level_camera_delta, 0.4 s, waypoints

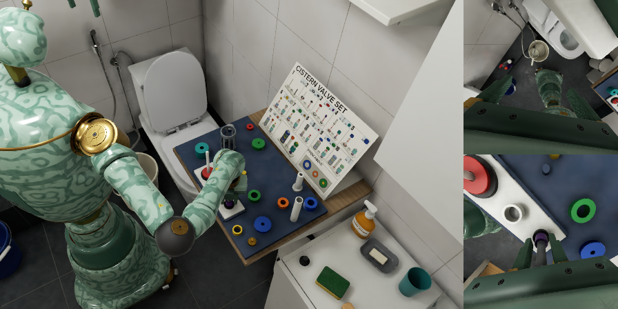R -1 1057 626, 0 100 0, 100 0 0, 33. L -528 723 1227, 0 100 0, 87 0 -50, 110. Base. Camera 1115, 1 79 61, 100 -1 0

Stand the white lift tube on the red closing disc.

R504431500502501500500 L500500500 B500500500
